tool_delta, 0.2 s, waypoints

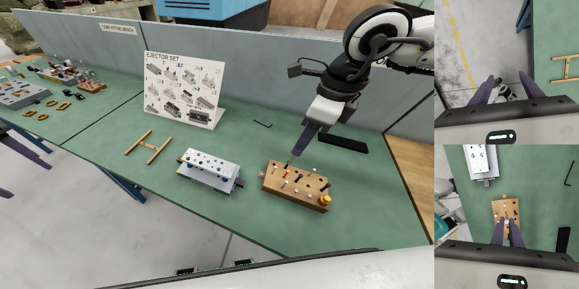R 227 311 258, 1 100 0, 62 0 78, 14. L -474 324 174, 0 100 0, 39 0 92, 72. Base. Head -7 49. Camera 495, 0 75 66, 100 0 0

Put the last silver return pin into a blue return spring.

R548472499500501500486 L500500500500500500500 B500500500
